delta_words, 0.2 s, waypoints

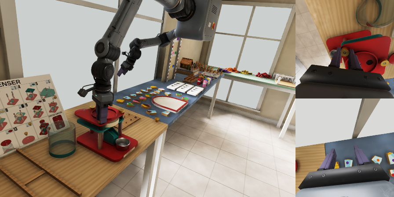R -163 352 1431, -46 84 30, 49 -4 87, 57. L -152 380 713, 1 100 0, -60 0 80, 25. Base. Camera 550, 4 35 94, 99 -12 0

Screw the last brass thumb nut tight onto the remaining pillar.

R right 0 tipaway 0 L left 1 near 1 cw 27 close 14 B500500500
